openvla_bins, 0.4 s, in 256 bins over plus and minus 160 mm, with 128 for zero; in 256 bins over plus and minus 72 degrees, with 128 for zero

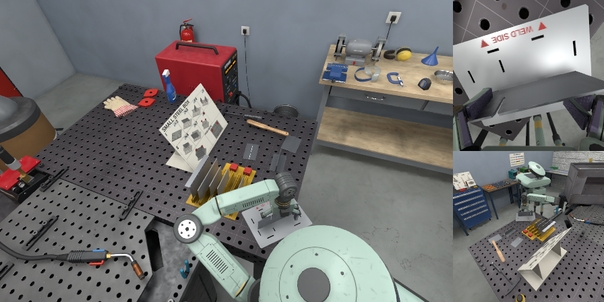R 223 285 1041, 7 68 73, 99 -15 4, 120. Base. Camera 1001, -7 -69 -72

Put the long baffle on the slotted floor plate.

115 125 132 126 108 107 254 128 128 128
